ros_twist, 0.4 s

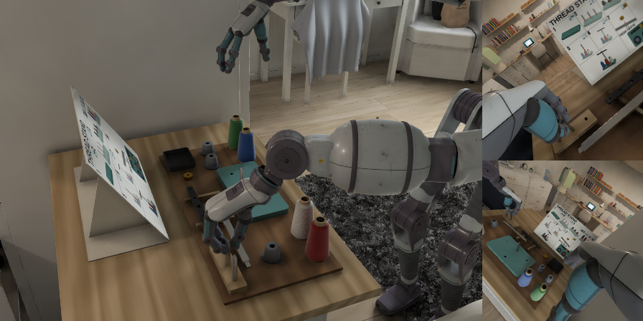R 549 -439 284, 0 0 -100, 100 0 0, 119, tips 21 -13 152, 30 130 154, 6 130 155. L 912 -6 92, 0 0 -100, -93 38 0, 3, tips 21 -45 153, 34 -68 155, 9 -68 155. Camera 1340 646 807, -49 -68 -54, -81 58 0

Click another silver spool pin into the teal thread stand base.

right_twist: {linear: {x: 0.000, y: 0.000, z: 0.000}, angular: {x: 0.00, y: 0.00, z: 0.00}}
right_gripper: {position: 0.119}
right_thumb: {thumb_x: 0.000, thumb_y: 0.000, thumb_z: 0.000}
right_index: {index_x: 0.000, index_y: 0.000, index_z: 0.000}
right_middle: {middle_x: 0.000, middle_y: 0.000, middle_z: 0.000}
left_twist: {linear: {x: -0.001, y: -0.001, z: 0.015}, angular: {x: 0.00, y: 0.00, z: 0.00}}
left_gripper: {position: 0.000}
left_thumb: {thumb_x: 0.001, thumb_y: -0.005, thumb_z: -0.001}
left_index: {index_x: -0.001, index_y: 0.003, index_z: -0.002}
left_middle: {middle_x: 0.000, middle_y: 0.006, middle_z: -0.001}
